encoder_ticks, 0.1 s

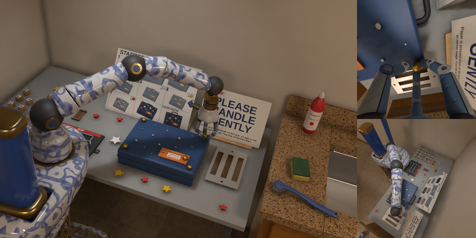R joints 40 67 -33 52 33 69 -18, 427 -503 108, 0 1 -100, 64 -77 -1, 18, tips 0 -16 147, 15 8 147, -16 9 146. Torso joints 582. Base. Camera -855 -627 1215, 76 15 -63, 26 -96 9
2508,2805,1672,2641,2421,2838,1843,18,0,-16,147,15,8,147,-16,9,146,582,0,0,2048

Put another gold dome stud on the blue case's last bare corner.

2498,2787,1672,2682,2421,2811,1827,4,0,-12,145,11,5,146,-13,7,145,582,0,0,2048
